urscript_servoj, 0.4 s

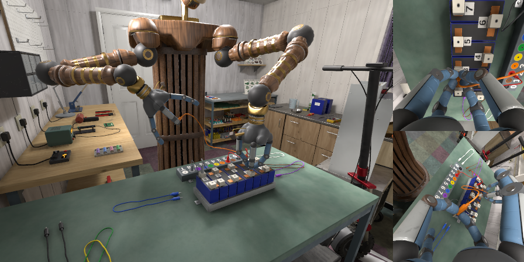R joints 84 79 -100 138 104 -55 47, 450 -162 288, 3 70 -71, 100 -2 2, 6, tips 0 -12 162, 115 0 177, 0 13 162, -115 0 177. L joints 26 102 -122 102 96 -57 122, 655 92 142, 0 0 -100, -62 -79 0, 6, tips 0 12 178, 13 0 178, 0 -13 178, -13 0 179. Torso joints 441. Base. Camera 1236 -364 529, -89 32 -33, 34 94 1
servoj([1.4677, 1.3864, -1.7393, 2.4092, 1.8067, -0.9590, 0.8147]) # right
rq_move(247) # right
set_thumb([0.000, -0.012, 0.162]) # right
set_index([0.115, 0.000, 0.177]) # right
set_middle([0.000, 0.013, 0.162]) # right
set_ring([-0.115, 0.000, 0.177]) # right
servoj([0.4597, 1.7760, -2.1270, 1.7730, 1.6764, -0.9905, 2.1318]) # left
rq_move(247) # left
set_thumb([0.000, 0.012, 0.178]) # left
set_index([0.013, 0.000, 0.178]) # left
set_middle([0.000, -0.013, 0.178]) # left
set_ring([-0.013, 0.000, 0.179]) # left
set_torso([0.441])
set_base([0.000, 0.000, 0.0000])

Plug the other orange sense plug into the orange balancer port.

servoj([1.4631, 1.3858, -1.7375, 2.4030, 1.8095, -0.9603, 0.8131]) # right
rq_move(255) # right
set_thumb([0.000, -0.003, 0.155]) # right
set_middle([0.000, -0.002, 0.151]) # right
servoj([0.4508, 1.7434, -2.1439, 1.7504, 1.6537, -0.9795, 2.1313]) # left
rq_move(255) # left
set_thumb([0.000, -0.006, 0.167]) # left
set_index([-0.013, 0.000, 0.160]) # left
set_middle([0.000, 0.014, 0.160]) # left
set_ring([0.016, 0.000, 0.160]) # left
set_torso([0.440])
set_base([0.000, 0.000, -0.0005])
